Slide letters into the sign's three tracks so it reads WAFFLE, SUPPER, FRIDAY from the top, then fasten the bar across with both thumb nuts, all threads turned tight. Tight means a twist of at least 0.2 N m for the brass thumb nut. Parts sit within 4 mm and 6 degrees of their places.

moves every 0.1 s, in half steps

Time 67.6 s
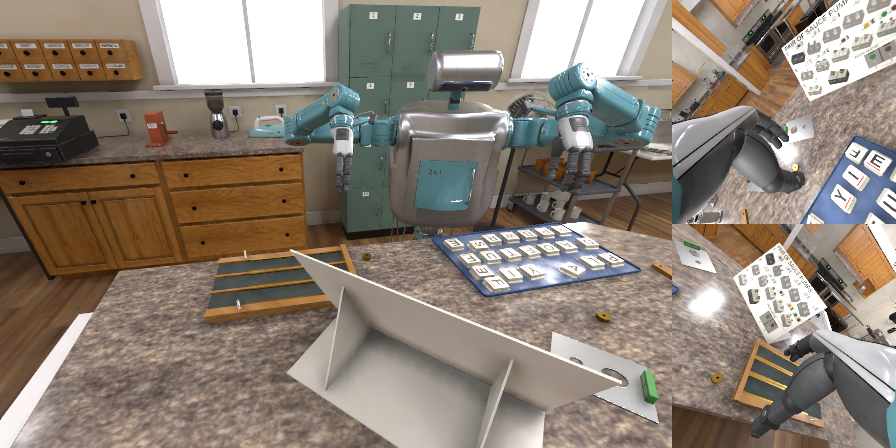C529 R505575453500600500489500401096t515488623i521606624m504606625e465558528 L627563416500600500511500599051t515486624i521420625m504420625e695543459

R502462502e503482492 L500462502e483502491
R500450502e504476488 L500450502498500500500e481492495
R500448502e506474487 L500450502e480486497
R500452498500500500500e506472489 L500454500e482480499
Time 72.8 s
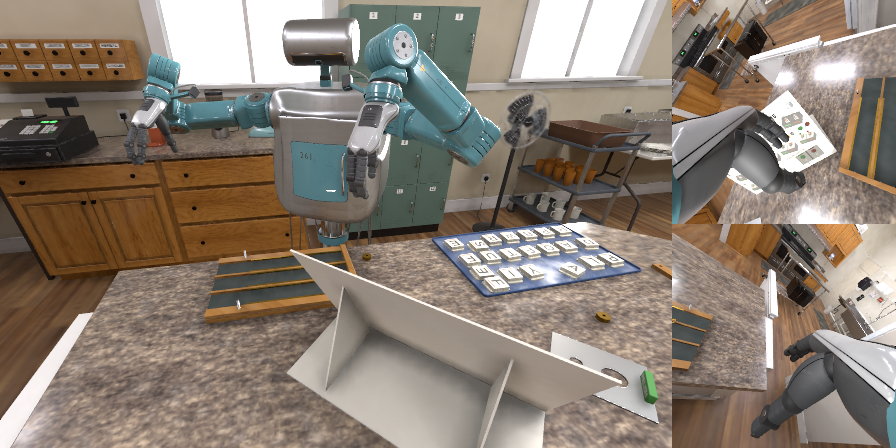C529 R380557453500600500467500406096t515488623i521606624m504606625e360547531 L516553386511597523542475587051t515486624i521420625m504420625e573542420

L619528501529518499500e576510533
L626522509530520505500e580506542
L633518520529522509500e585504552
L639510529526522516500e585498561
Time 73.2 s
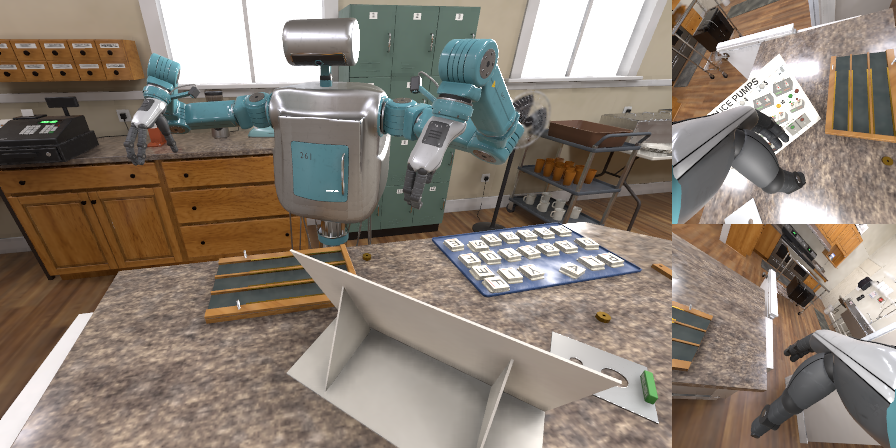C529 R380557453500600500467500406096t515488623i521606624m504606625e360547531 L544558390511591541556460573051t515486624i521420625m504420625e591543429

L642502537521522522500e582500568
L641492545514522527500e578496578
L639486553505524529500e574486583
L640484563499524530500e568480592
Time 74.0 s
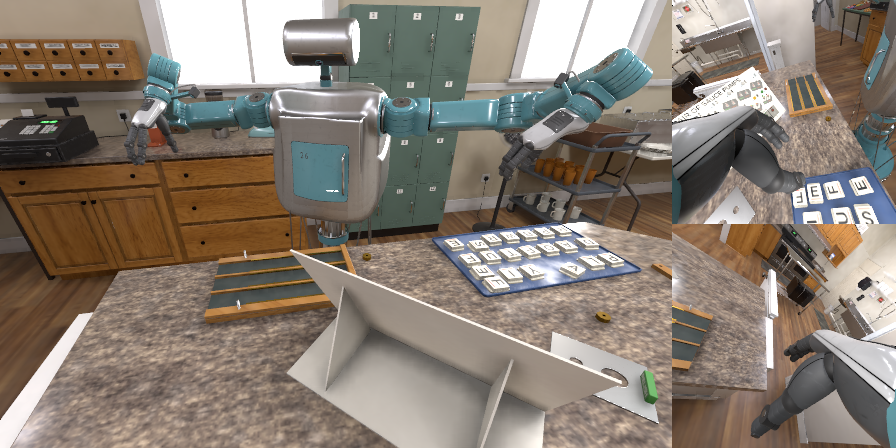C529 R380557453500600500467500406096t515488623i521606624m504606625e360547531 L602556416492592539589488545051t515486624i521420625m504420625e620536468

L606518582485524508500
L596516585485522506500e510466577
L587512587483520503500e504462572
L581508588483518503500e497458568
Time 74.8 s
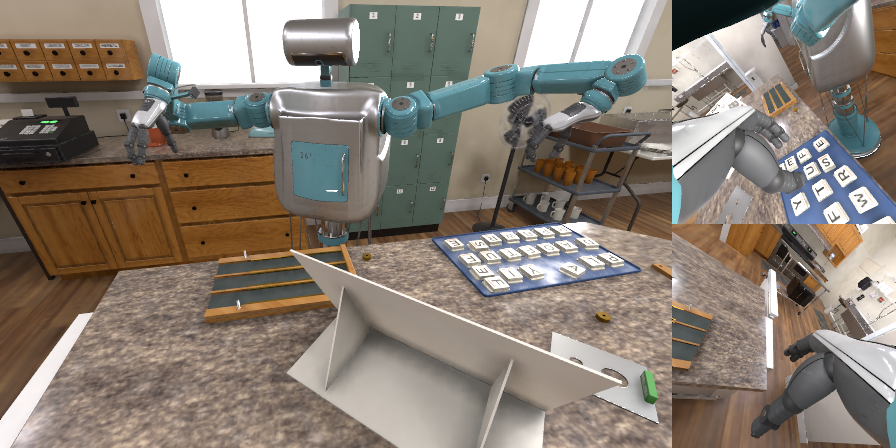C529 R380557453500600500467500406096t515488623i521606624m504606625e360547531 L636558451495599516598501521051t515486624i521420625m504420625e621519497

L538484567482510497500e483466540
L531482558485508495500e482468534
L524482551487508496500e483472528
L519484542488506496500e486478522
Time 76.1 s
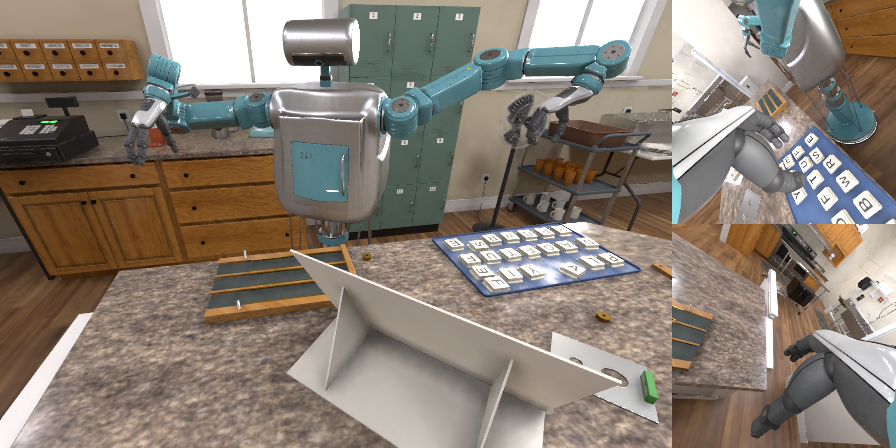C529 R380557453500600500467500406096t515488623i521606624m504606625e360547531 L645552467500600500599500513051t515486624i521420625m504420625e615510508

B493502479
L502500502 B487503462
B482503448
B479504439
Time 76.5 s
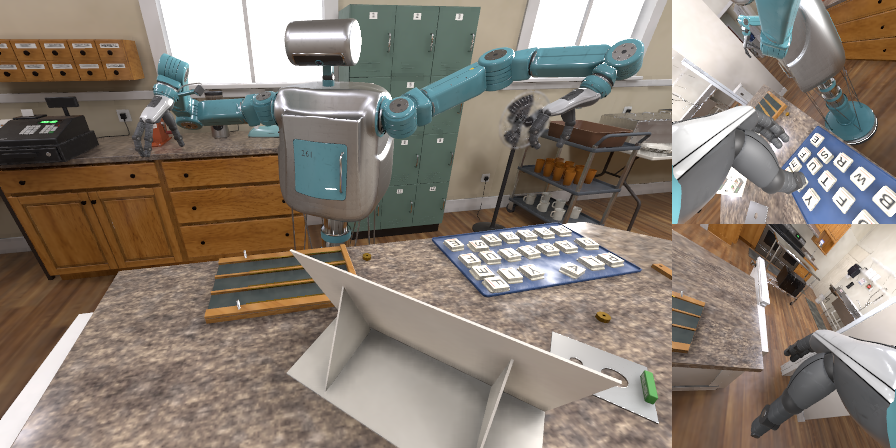C529 R376557470500600500457500410096t515488623i521606624m504606625e364547550 L641552456500600500600500503051t515486624i521420625m504420625e616510500

B478505435
B479505437
B482504444
B485503455
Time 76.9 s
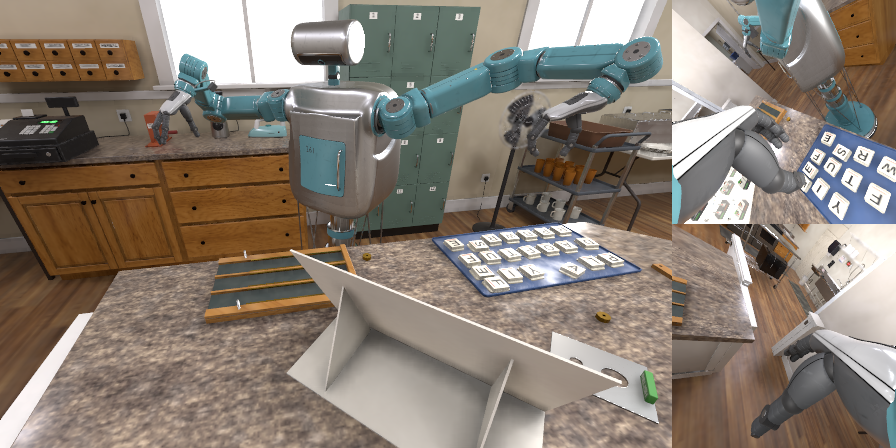C529 R374557505500600500439500421096t515488623i521606624m504606625e377547583 L630552436500600500598500482051t515486624i521420625m504420625e614510485

B490502470
B496501487
hold
hold
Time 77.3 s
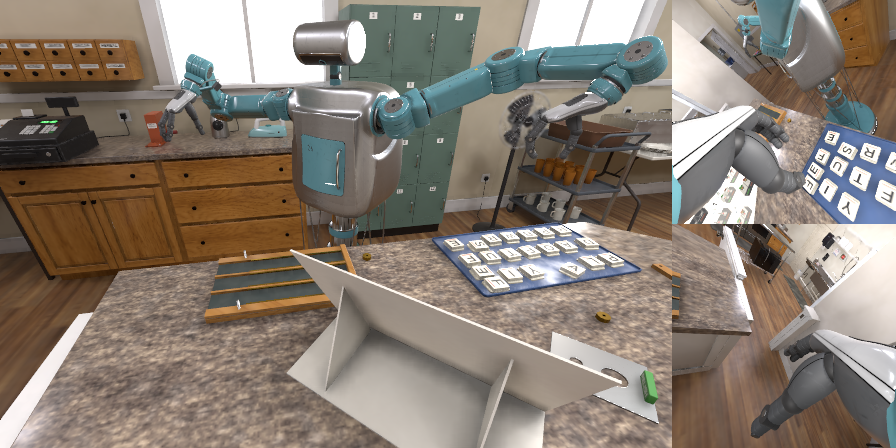C529 R374557510500600500436500423096t515488623i521606624m504606625e382547591 L627552432500600500598500478051t515486624i521420625m504420625e614510481

hold
hold
hold
hold
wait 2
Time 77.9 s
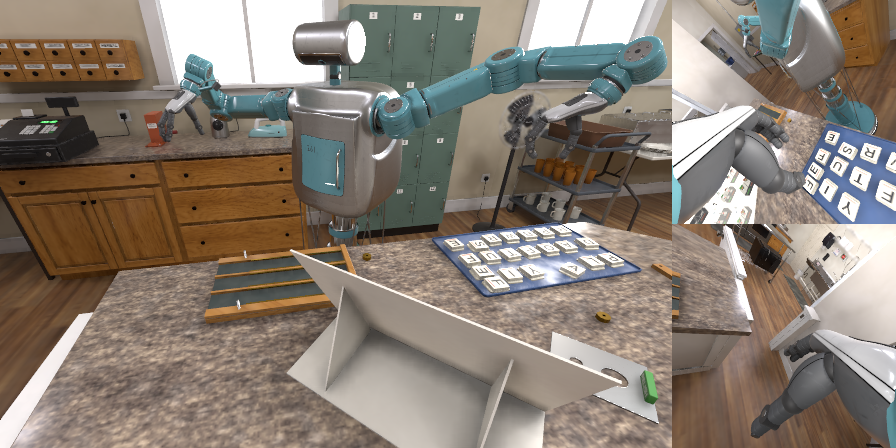C529 R374557510500600500436500423096t515488623i521606624m504606625e381547591 L627552432500600500598500478051t515486624i521420625m504420625e614510481

L498498498502500498500
L497498491503500496500
L494496487505502495500
L490494484507502493500
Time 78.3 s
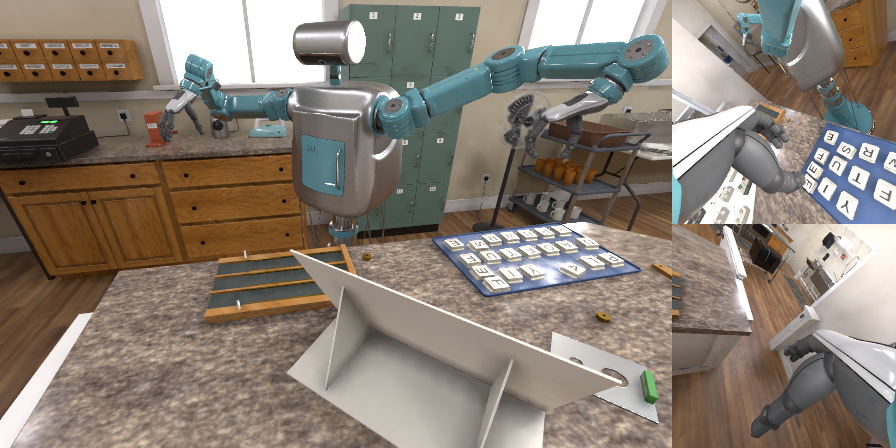C529 R374557511500600500436500423096t515488623i521606624m504606625e381547591 L627552431502600502598499478051t515486624i521420625m504420625e613509479

L489494480508502491500
L487496478510502489500
L484496473512502490500
L481498468512502488500
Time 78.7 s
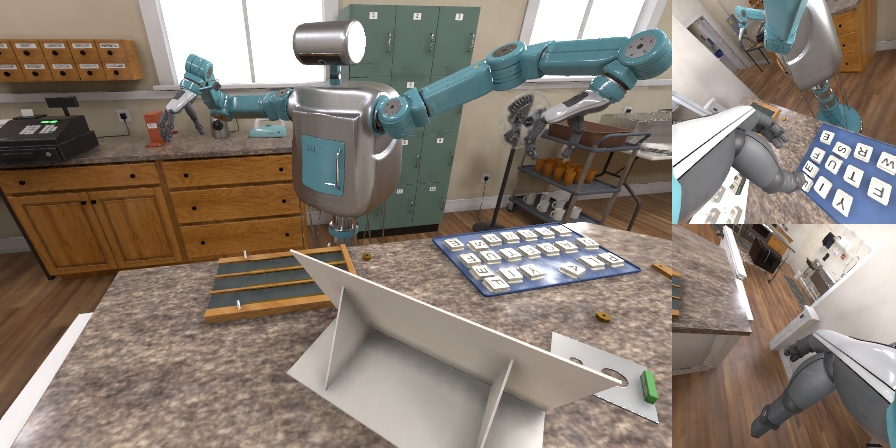C529 R374557511500600500436500423096t515488623i521606624m504606625e381547591 L624550427509599508597493476051t515486624i521420625m504420625e611507473

L479500466514502486500
L475504466517502485500
L474510463517502485500
L472516463519502485500e474496447
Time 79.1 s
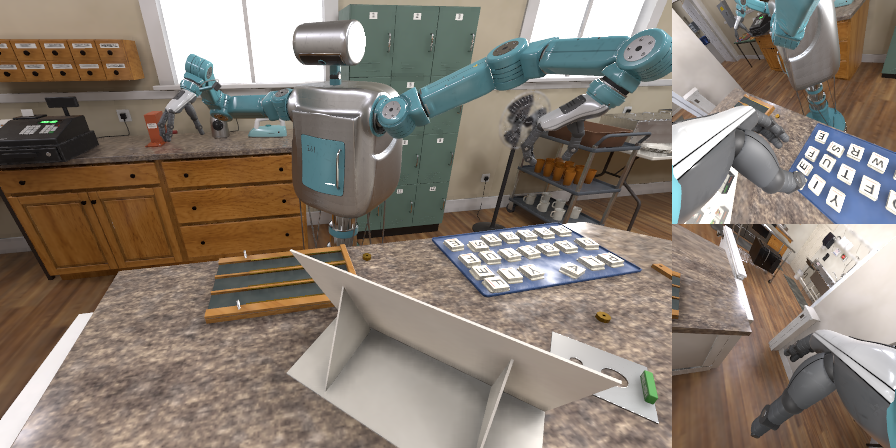C529 R374557511500600500436500423096t515488623i521606624m504606625e381547591 L619551419521596521595485473051t515486624i521420625m504420625e607506464

L470522463519502483500
L468528462521502483500
L467534466521500483500
L466544470521500483500
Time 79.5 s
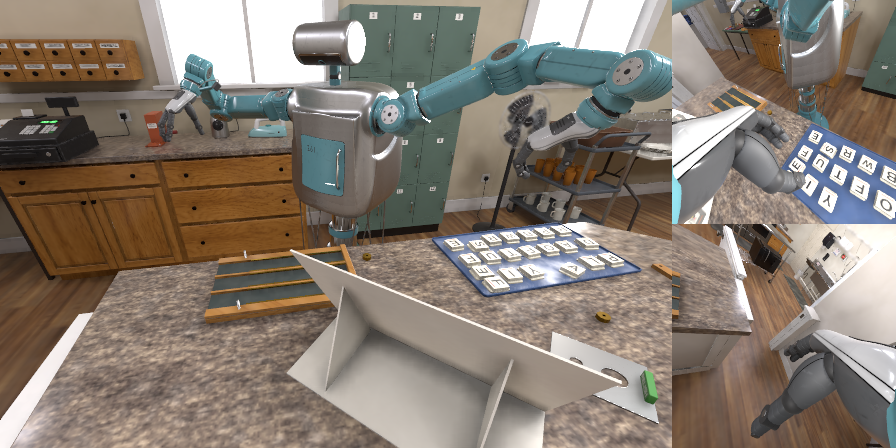C529 R374557511500600500436500423096t515488623i521606624m504606625e381547591 L613556413532589533593478469051t515486624i521420625m504420625e601508451

L470550475523500482500
L471558479525498482500e475534445
L474564486525494482500e476538449
L479570494525494482500
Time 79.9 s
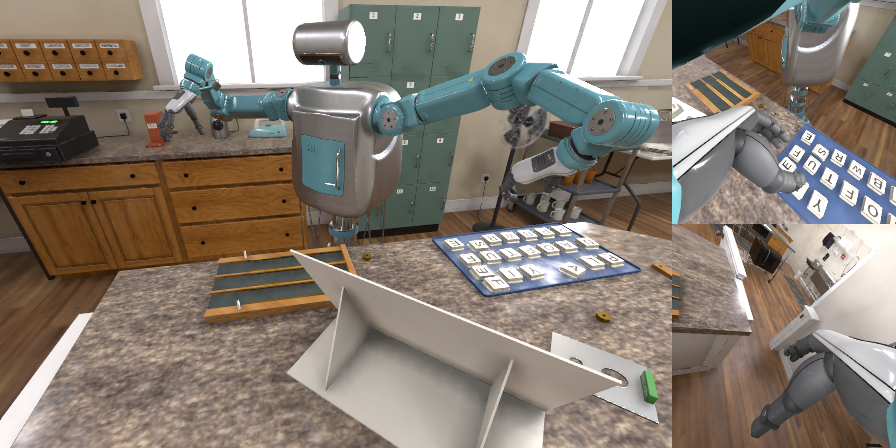C529 R374557510500600500436500423096t515488623i521606624m504606625e381547591 L606568408544574551589471466051t515486624i521420625m504420625e596515440

L483574505525492482500
L490576514523490482500
L496578522523488482500
L501578531525486482500
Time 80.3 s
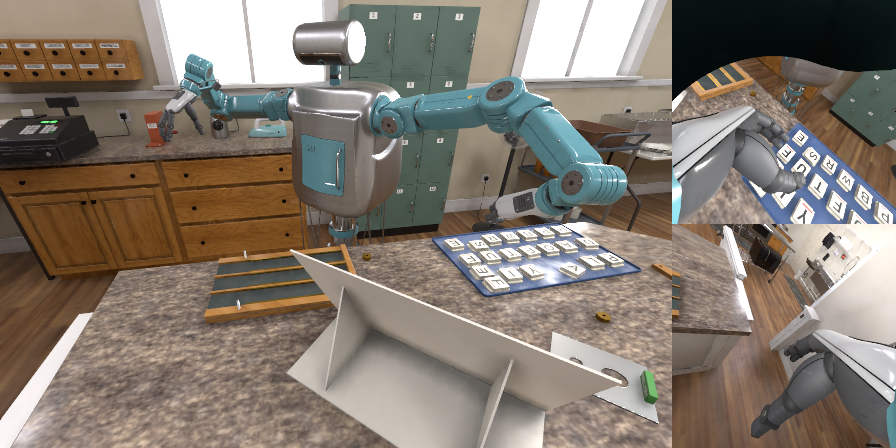C529 R374557511500600500436500423096t515488623i521606624m504606625e381547591 L604584412549556567587464466051t515486624i521420625m504420625e595527434

L506580539525484484500e504562490
Re500500498 L508584550522484487500e513566504
L505588558519482497500e524574524
L498584559511482510500e536574538
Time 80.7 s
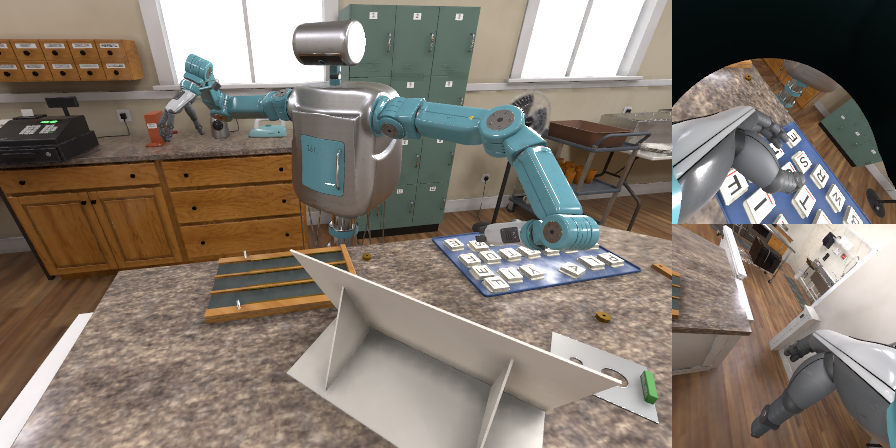C529 R374557510500600500436500423096t515488623i521606624m504606625e381548591 L605599421546540579587461469051t515486624i521420625m504420625e598542435

L492572551501480518500e541568549
L489560545492480525500e541560559
L492550539486478526500e540554565
L495538532482476525500e535550571
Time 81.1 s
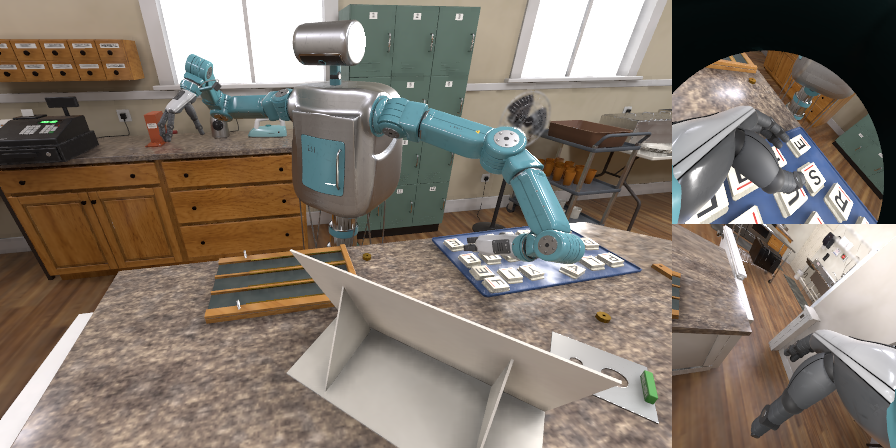C529 R374557511500600500436500423096t515488623i521606624m504606625e381548591 L603615433524548584596477485051t515486624i521420625m504420625e606556447

L503528531480474523500e532542574
L513520533479474519500e528540578
L521514532478472513500e525532581
L529506533478470509500e521526581
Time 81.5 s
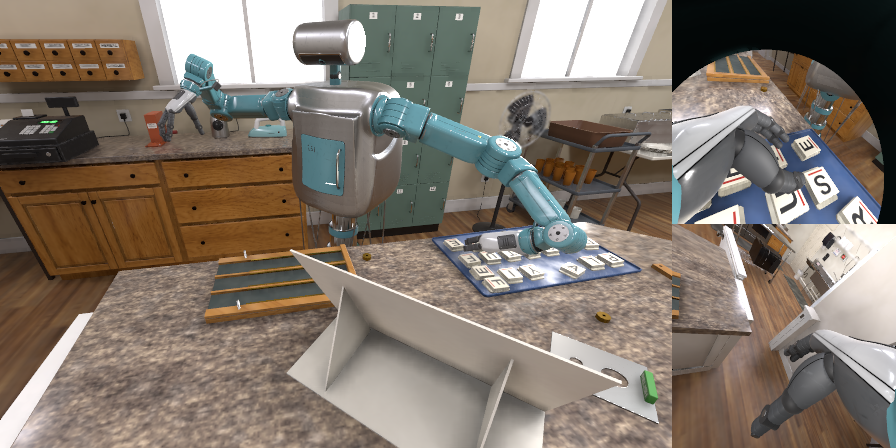C529 R374557511500600500436500423096t515488623i521606624m504606625e381547591 L604621440500562578599490508051t515486624i521420625m504420625e613564463

L539500535479470505500e515522582
L546496538477472504500e511514581
L552492543473476502500e509510581
L555488546470482499500e505506580
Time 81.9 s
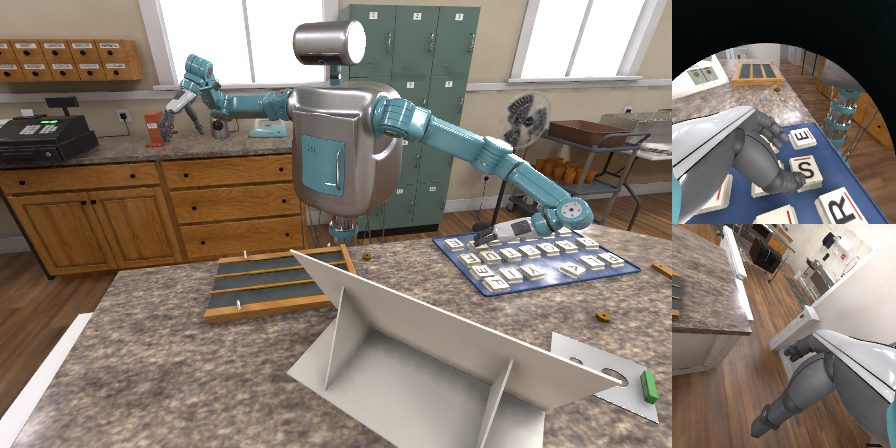C529 R374557511500600500436500423096t515488623i521606624m504606625e381548591 L613621447483575564595497530051t515486624i521420625m504420625e616568481

L557484546464488498500e502502575
L559480548460496495500
L559478548459504493500
L555478546459508491500
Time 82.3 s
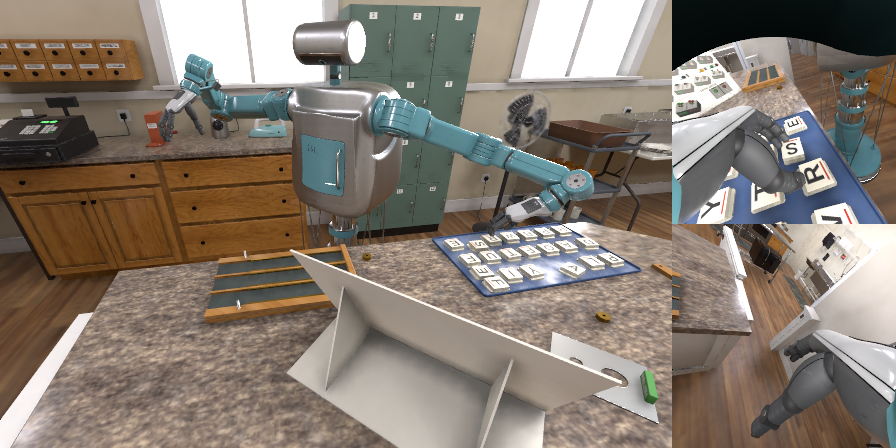C529 R374557511500600500436500423096t515488623i521606624m504606625e381547591 L626617456483591538594504534051t515486624i521420625m504420625e616566497

L548478540461512490500
L541478535467514489500
L536480528473514490500
L531482523477512490500
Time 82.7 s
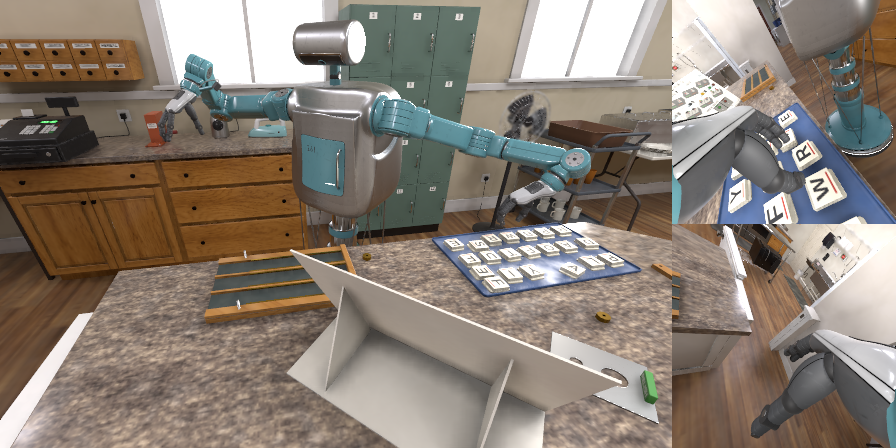C529 R374557511500600500436500423096t515488623i521606624m504606625e381547591 L636613463492599515597504524051t515486624i521420625m504420625e616564507

L525482520479510491500
L519484517483508491500
L514488514489508494500
L511492510492506497500
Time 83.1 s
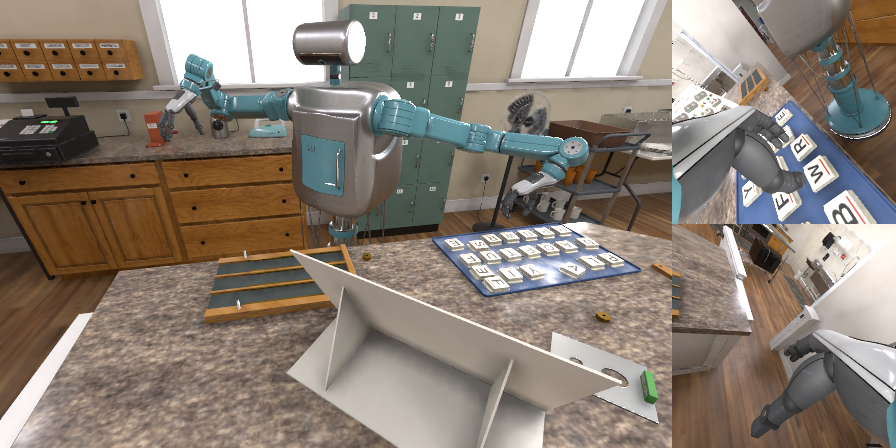C529 R374557511500600500436500423096t515488623i521606624m504606625e381547591 L641609467499600502599501516051t515486624i521420625m504420625e615562511

L507496505494502497500
L504498503
hold
hold
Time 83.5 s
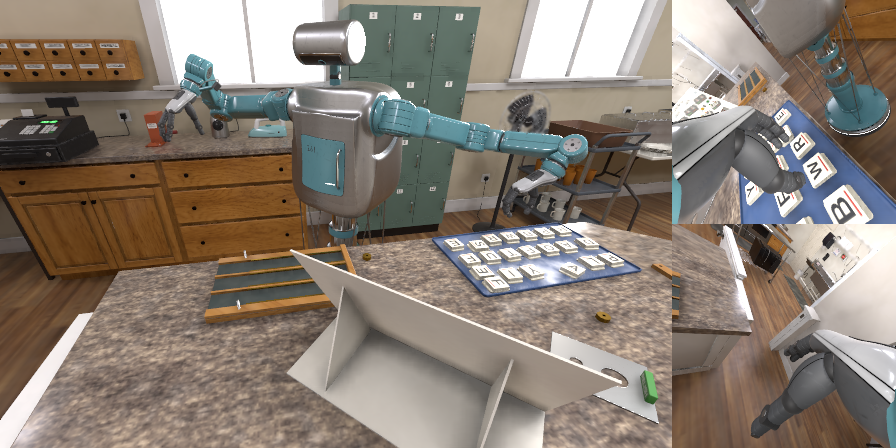C529 R374557511500600500436500423096t515488623i521606624m504606625e381547591 L642608467500600500599500516051t515486624i521420625m504420625e615562512

L500514500
L500528500
L500546500500500502500
L500556500
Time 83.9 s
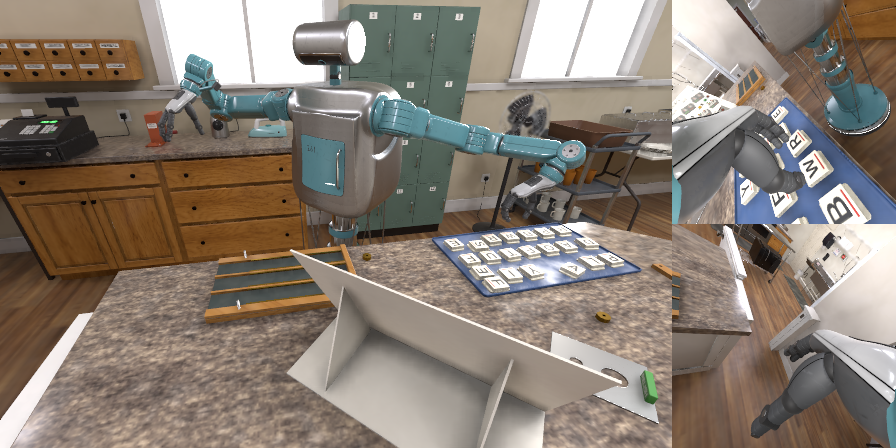C529 R374557511500600500436500423096t515488623i521606624m504606625e381547591 L642614467499600500599501516051t515486624i521420625m504420625e614564511

L500552500500500502500
L500536500
L500518500
hold
